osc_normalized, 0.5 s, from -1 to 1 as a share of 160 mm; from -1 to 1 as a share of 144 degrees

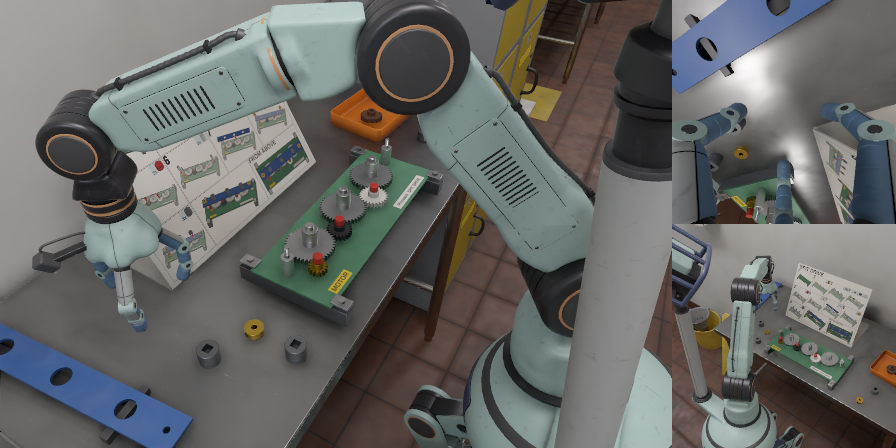R 468 267 950, -1 -1 -100, 62 -79 0, 93, tips 0 -54 147, 47 27 147, -47 27 147. Base. Camera 9 547 1499, 36 -65 -67, -87 -50 1

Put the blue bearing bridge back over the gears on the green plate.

[0.238, 0.610, -0.136, -0.003, -0.003, -0.182, -0.32, 0.000, 0.000, 0.000, 0.000, 0.000, 0.000, 0.000, 0.000, 0.000, 0.000, 0.000, 0.000]
